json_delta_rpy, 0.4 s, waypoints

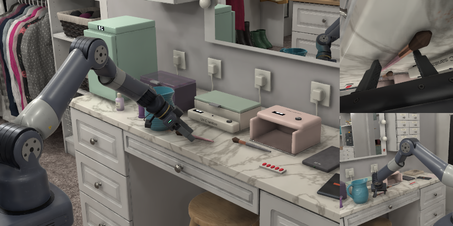R 741 47 18, 55 -43 -71, 61 79 0, 63. Camera -487 -1317 771, 60 72 -34, 76 -65 -4

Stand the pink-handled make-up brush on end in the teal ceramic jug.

{"arm": {"position": {"x": -33.0, "y": -1.3, "z": 0.2}, "rotation": {"roll": 0.0, "pitch": -0.1, "yaw": -9.8}, "grip": 0.25}}
